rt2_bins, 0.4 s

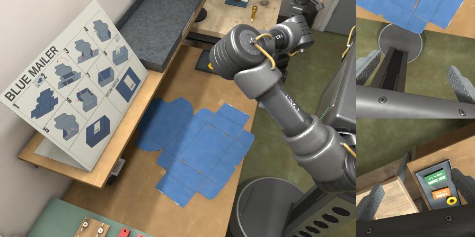R 352 -526 310, 0 0 -100, 0 100 0, 110. L 316 -28 339, -3 -4 -100, 12 -99 4, 110. Base. Camera 269 705 1073, 29 -52 -80, -87 -50 0

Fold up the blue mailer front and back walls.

0 128 128 128 128 128 128 0 131 119 126 115 146 183 0 128 128 128
